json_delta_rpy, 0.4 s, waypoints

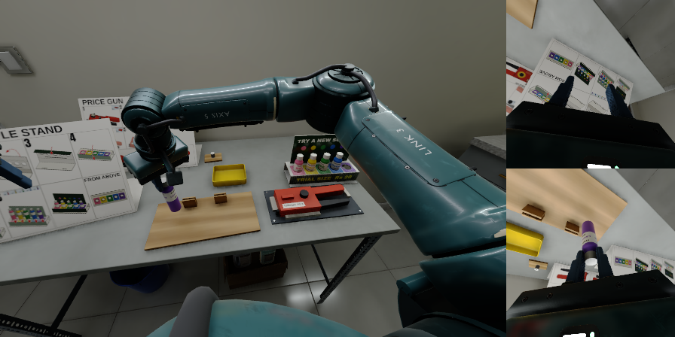R 472 111 1024, 28 20 -94, -60 80 -1, 21. L 456 385 1091, 32 12 -94, -36 93 0, 60. Base. Head -15 38. Camera 112 -22 1319, 76 -21 -62, -26 -97 0

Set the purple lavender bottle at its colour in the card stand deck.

{"right": {"position": {"x": -1.1, "y": -147.5, "z": 23.8}, "rotation": {"roll": -0.1, "pitch": 0.1, "yaw": -16.9}, "grip": 0.14}, "left": {"position": {"x": 0.0, "y": -0.3, "z": 0.2}}, "base": {"forward": 0.1, "left": -0.2, "turn_left": 0.0}}
